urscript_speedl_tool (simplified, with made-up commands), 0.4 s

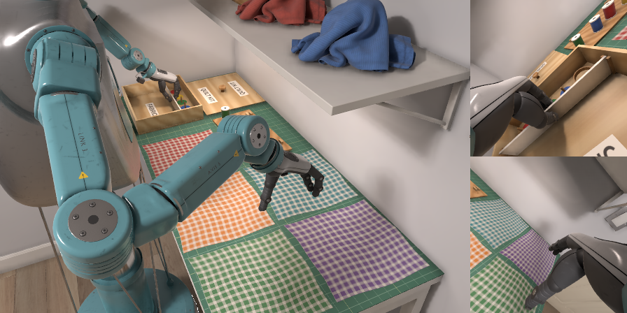R 88 557 607, 0 100 0, 91 0 41, 96, tips 15 -12 123, 21 106 124, 4 106 125. L -284 748 1426, 9 100 4, -93 9 -36, 3, tips 15 -36 124, 20 -54 126, 5 -54 126. Base. Camera 1587, -2 59 80, 100 4 0

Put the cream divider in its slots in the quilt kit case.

right: speedl(in_tool([0.000, 0.000, 0.000, 0.00, 0.00, 0.00]), a=5)
right: rq_move(0)
right: set_thumb([0.000, 0.000, 0.000])
right: set_index([0.000, 0.000, 0.000])
right: set_middle([0.000, 0.000, 0.000])
left: speedl(in_tool([0.000, 0.000, 0.000, 0.00, 0.00, 0.00]), a=5)
left: rq_move(207)
left: set_thumb([-0.001, 0.021, 0.001])
left: set_index([0.000, -0.023, 0.000])
left: set_middle([0.000, -0.019, 0.000])
set_base([0.000, 0.000, 0.000])
